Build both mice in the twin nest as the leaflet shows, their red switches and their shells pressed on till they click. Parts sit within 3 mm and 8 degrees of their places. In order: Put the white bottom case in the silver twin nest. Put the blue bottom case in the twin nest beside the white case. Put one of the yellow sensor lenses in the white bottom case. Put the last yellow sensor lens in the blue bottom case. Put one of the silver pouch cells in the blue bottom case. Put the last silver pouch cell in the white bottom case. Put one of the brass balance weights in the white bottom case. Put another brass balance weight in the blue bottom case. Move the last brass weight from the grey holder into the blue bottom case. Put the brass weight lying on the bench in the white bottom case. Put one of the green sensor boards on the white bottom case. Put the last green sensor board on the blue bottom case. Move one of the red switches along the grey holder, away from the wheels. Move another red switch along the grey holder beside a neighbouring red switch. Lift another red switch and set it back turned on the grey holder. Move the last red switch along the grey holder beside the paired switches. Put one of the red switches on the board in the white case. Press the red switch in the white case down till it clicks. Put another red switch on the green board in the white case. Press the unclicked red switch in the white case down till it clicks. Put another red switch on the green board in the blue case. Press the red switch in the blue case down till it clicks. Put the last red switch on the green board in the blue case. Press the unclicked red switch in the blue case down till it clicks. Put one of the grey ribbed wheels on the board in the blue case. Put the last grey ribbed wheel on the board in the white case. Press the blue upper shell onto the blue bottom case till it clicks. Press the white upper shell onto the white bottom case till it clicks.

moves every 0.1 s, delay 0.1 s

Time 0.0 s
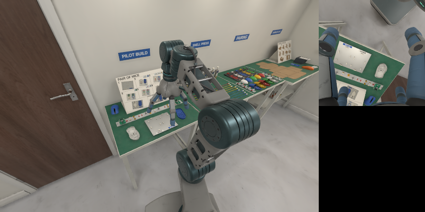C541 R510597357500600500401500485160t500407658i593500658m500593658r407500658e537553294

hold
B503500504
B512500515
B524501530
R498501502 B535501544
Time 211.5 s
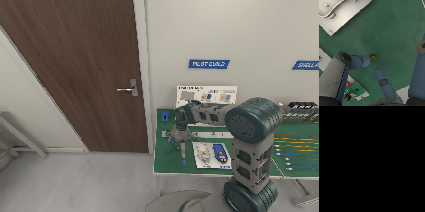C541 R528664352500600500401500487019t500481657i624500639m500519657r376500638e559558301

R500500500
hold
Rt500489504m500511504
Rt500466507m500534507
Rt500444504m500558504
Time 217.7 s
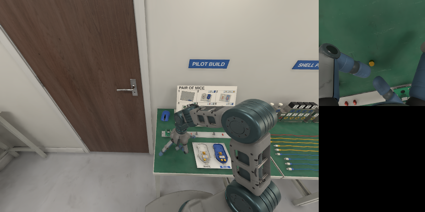C541 R528670351500600500452500588013t500484628i623500638m500516627r376500638e557560302

R501518500
R500513500e497507503
R500510500
R500508500
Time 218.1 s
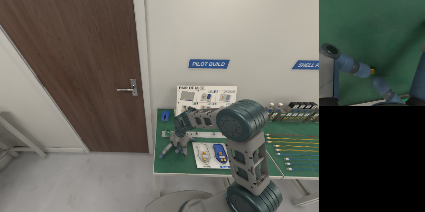C541 R528677350500600500452500588013t500484628i623500638m500516627r376500638e555562305

R500505500i499500501
hold
Ri499500502
hold
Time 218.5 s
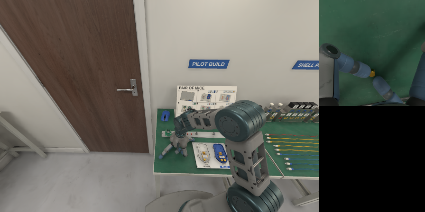C541 R528678351500600500452500588013t500484628i624500637m500516627r375500637e555563306

Rt500505500i499500501m500495500
hold
Rt500505500m500495500
Rt500505500m500495500
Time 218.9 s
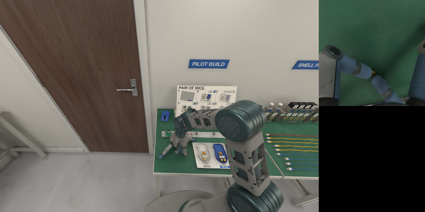C541 R528678351500600500452500588005t500488628i625500638m500512627r375500637e555563306

Rt500501500m500499500
Rt500501498i498500502m500498498r502500502
Ri497500503r504500503
Ri496500504r504500504
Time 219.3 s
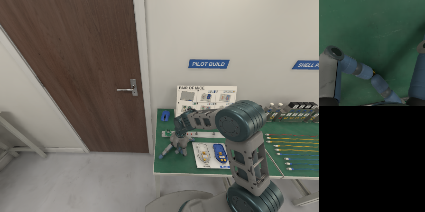C541 R528678351500600500452500588003t500489628i624500638m500512628r375500637e555563306

Rt500501499r505500505
Rr506500506
hold
R500501500
R500491500
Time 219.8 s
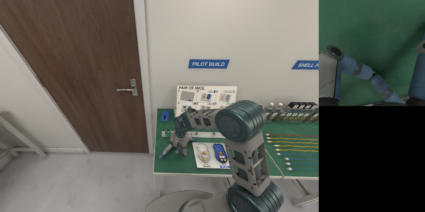C541 R528678351500600500452500588003t500489628i624500638m500511628r376500638e555563306

R502480499500502500500
R509473495500508500500
R519473490500515500500
R532481484499526500500
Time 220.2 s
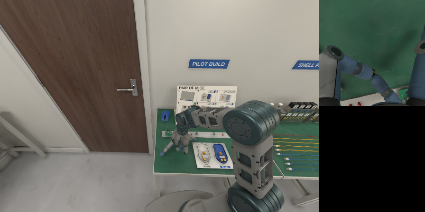C541 R531670349500600501459499591003t500489628i621500641m500511628r381500643e558560301

R542490479499535500500
R548496476500540500500
R549499476500541500500
R547501476499540500500
